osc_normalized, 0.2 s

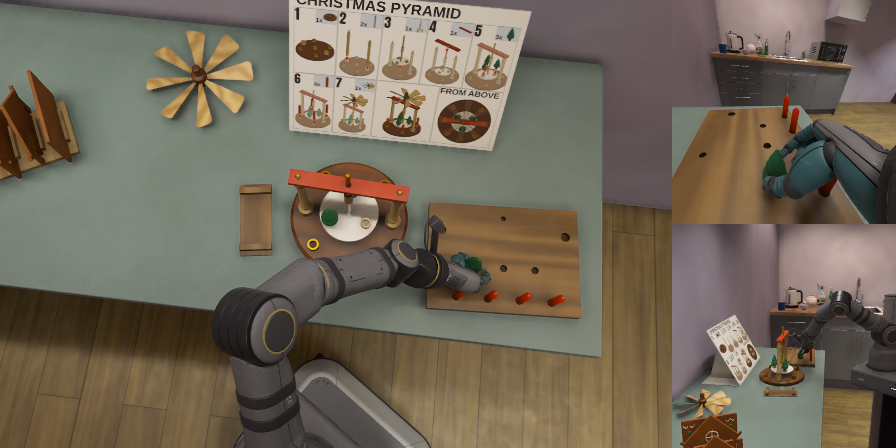R 59 -487 50, 0 -62 -79, -100 0 0, 19, tips 13 17 105, 12 61 106, 6 36 62. Base. Camera 92 -139 1192, 18 -20 -96, -76 -65 -1

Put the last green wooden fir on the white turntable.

[0.000, 0.000, 0.000, 0.000, 0.000, 0.000, 0.68, 0.001, 0.017, 0.000, 0.000, -0.022, 0.000, 0.000, 0.000, 0.000, 0.000, 0.000, 0.000]
